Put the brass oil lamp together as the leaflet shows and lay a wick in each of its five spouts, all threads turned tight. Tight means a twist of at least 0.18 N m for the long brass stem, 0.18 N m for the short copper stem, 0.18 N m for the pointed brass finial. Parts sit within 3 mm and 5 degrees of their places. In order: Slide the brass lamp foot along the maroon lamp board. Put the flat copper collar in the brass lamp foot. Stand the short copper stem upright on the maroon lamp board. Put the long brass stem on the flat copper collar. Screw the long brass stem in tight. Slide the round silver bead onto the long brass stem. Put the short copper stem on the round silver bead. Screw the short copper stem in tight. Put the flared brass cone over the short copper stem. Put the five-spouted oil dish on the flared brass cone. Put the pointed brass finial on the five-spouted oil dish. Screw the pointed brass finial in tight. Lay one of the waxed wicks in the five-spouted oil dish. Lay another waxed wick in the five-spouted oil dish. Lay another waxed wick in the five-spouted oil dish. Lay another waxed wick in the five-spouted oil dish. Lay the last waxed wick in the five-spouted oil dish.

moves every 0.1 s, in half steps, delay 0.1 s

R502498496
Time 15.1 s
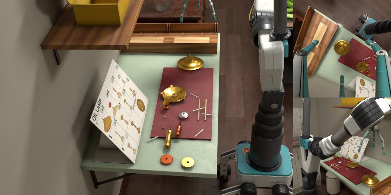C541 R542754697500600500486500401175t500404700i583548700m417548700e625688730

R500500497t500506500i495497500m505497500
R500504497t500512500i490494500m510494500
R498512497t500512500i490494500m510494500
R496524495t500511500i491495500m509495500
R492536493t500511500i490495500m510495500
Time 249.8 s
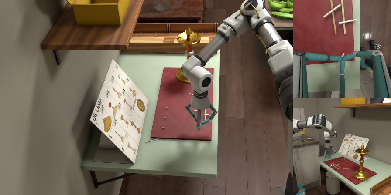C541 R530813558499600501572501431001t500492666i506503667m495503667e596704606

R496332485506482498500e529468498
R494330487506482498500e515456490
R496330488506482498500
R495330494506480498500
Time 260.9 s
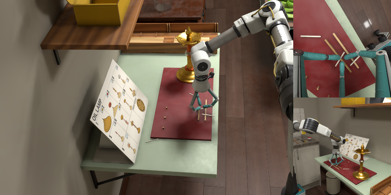C541 R535828594500600500528500404014t500487667i512507668m488507667e612713609

hold
R502504499
Rt500499501
hold
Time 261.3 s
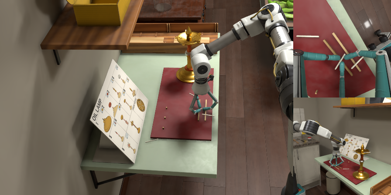C541 R535830594500600500528500404014t500488666i512507668m488507667e612714609

Rt500498502
Rt500501501i497499500m502499500
Rt500504501i495498500m504498500
hold
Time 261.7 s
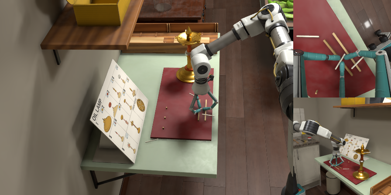C541 R534830595499600500528500404010t500489667i509506668m490506667e612714609

Rt500504501i496497500m504498500
Rt500504501i496497500m504498500
Rt500504501i496497500m504497500
Rt500499500i496497499m504497500
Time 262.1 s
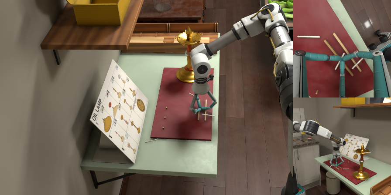C541 R534830595499600500528500404002t500492667i505503669m494504668e612714609

Rt500501499i498499498m501499499
Rt500503498i496497496m504498497
Rt500505498i495497496m504498497
hold
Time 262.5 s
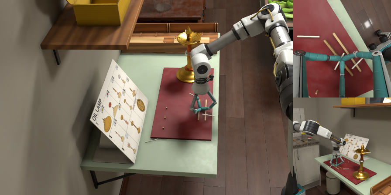C541 R534830595500600500528500404000t500492666i505503668m495503667e612714609

hold
R503492495
R502480496
R502458499
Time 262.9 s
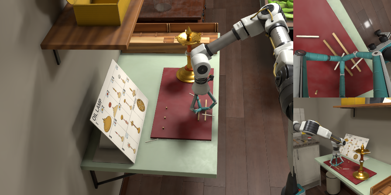C541 R535830594500600500528500404000t500493666i505503668m495503667e612714609

R501432504502504499500
R502404522499518496500
R504380540497532492500
R503362559495544491500
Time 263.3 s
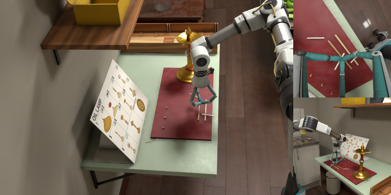C541 R535815598502600500520499402000t500493666i505503668m495503667e614704607

R505354567494550489500
R505350573494554489500t500502500
R506350575494556487500
R506352582494556487500e495472491
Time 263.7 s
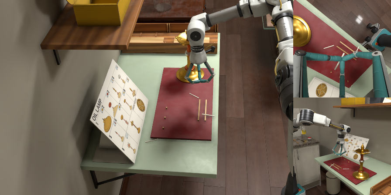C541 R536790610507600495488496401000t500493666i505503668m495503667e617693604

R507358589494558487500
R508372606496560485500
R509390618498560484500
R509426623499554486500
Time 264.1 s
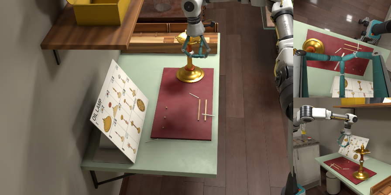C541 R537767628512598488453495412000t500493666i505503668m495504667e612689603

R509458623500548487500
R508490616501540489500
R505516603501532489500
R500534580502524493500
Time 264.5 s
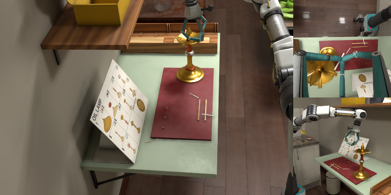C541 R539763649516597482432498427000t500493666i505503668m495504667e597690602

R496540549e429532498
R497532522e457524501
R501516504503502500500
hold
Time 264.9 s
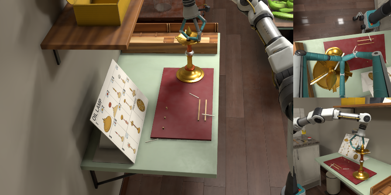C541 R538770656517597482428500431000t500493666i505503668m495504667e589693602

hold
hold
hold
Rt500502500i495496495
hold
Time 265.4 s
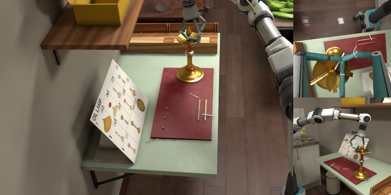C541 R537770656517597482427500431000t500492667i505503668m495504667e589693602

R507498492
hold
hold
hold
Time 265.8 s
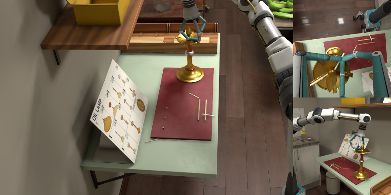C541 R538770656517597482427500431000t500492667i505503668m495504667e589693602

hold
R505500493502502499500
R503504495502506499500
R503508495502506499500
R503510495502506499500
R503506495
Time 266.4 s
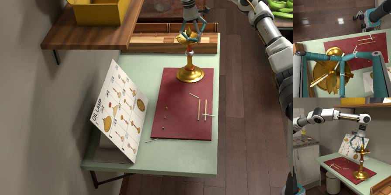C541 R538771656517597482425501433000t500492667i505503668m495504667e589693602

hold
hold
hold
hold
Rt500501500i497498498m502499499
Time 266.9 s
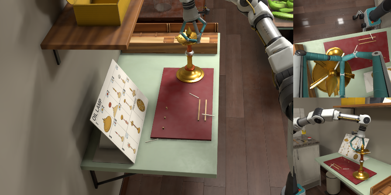C541 R538772656517597483425501434000t500492667i505503668m495504667e589694602

Rt500499500i499500500m501500500
Ri501500500m499500500
Rt500498500i502501500m498501500
Rt500498500i503501500m497501500
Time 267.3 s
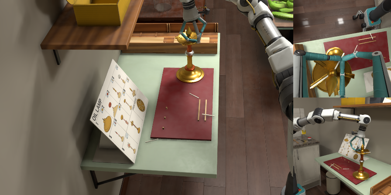C541 R538772656517597483425501434003t500491667i505504668m494504668e589694602

Rt500497500i503502500m497502500
Rt500494501i507504500m496502500
Rt500494501
Ri504502500
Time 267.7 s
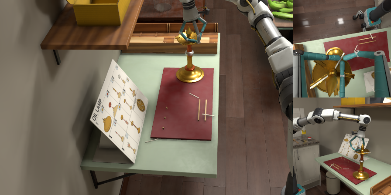C541 R538772656517597483425501434014t500486667i511507668m490506668e589694602

Rt500499501i501500500m499500500
Ri499499500m499500500
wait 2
R508486491
R512474486
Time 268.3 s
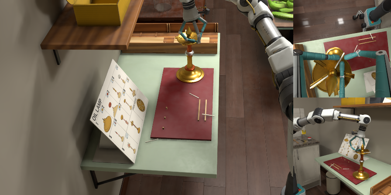C541 R538772656517597483425502434015t500486667i512507668m488507668e589693602

R518464468501496504500t500500501
R523464449501492507500t500501500e561468500
R526478430502486509500e577458495
R522510416503480513500e580452488
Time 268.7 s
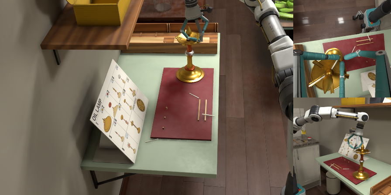C541 R540767649514598484427500431014t500486668i512507668m488507668e600687602

R517540402504474517500e579452483
R516566388505468522500e583466485
R516584375507462525500
R514598364508458527500
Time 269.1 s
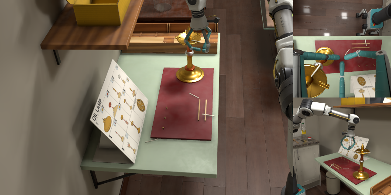C541 R542777632506599490442495419014t500486668i512507668m488507668e615678598

R513604362511456527500
R511608360511454527500
R513610362511454527500
R514610364512454528500
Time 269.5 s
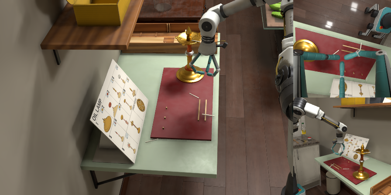C541 R543796609492600497467495406014t500486668i512507668m488507668e626678596

R514610366514456527500
R512604378512460524500
R509598396509466521500e466540525
R507584428504476515500
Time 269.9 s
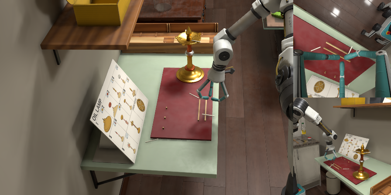C541 R544815588477597501491499400014t500486668i512507668m488507668e622681598

R505566458502486509500
R503542482
hold
hold
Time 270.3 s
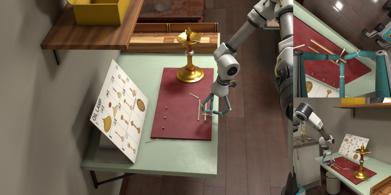C541 R544824583473596500497500400014t500486668i512507668m488507668e620687602

hold
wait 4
R499500498
hold
hold
